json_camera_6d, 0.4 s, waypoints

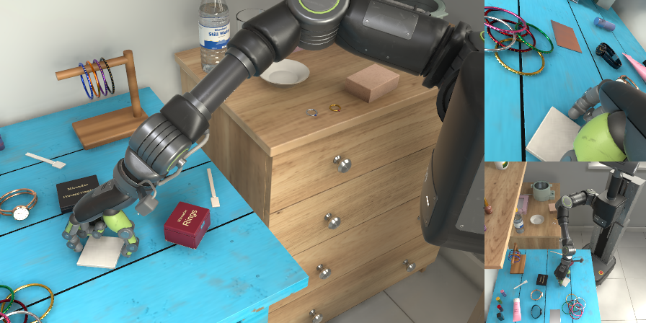R -222 137 781, 1 87 49, -99 -5 10, 44, tips 17 9 108, 17 88 107, 6 50 70, -12 46 64, -25 44 58. Camera 614, 0 -77 -64
{"arm": {"position": [-0.222, 0.137, 0.781], "rotation": [-0.110, 0.491, -0.864, -0.994, -0.048, 0.099], "gripper": 0.044, "thumb": [0.017, 0.009, 0.108], "index": [0.017, 0.088, 0.107], "middle": [0.006, 0.050, 0.070], "ring": [-0.012, 0.046, 0.064], "little": [-0.025, 0.044, 0.058]}}

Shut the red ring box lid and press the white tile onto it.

{"arm": {"position": [-0.223, 0.143, 0.786], "rotation": [-0.110, 0.491, -0.864, -0.994, -0.054, 0.096], "gripper": 0.033, "thumb": [0.018, 0.018, 0.098], "index": [0.019, 0.082, 0.098], "middle": [0.006, 0.050, 0.071], "ring": [-0.012, 0.046, 0.063], "little": [-0.025, 0.044, 0.057]}}
